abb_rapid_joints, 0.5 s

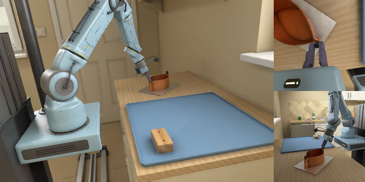R joints -28 38 23 112 -78 41 -81, 477 325 87, 41 -5 -91, -12 -99 0, 12. Torso joints 499. Base. Camera 239 -766 406, 14 94 -33, 98 -17 -9
MoveAbsJ [-27.8,38.2,23.0,111.6,-78.3,41.4,-81.1], vmax, fine, tool0;
g_MoveTo 12.1;
Set_torso [498.9];
Set_base [0.0,0.0,0.0];

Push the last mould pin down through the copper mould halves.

g_MoveTo 27.1;
Set_base [0.0,-0.1,0.0];
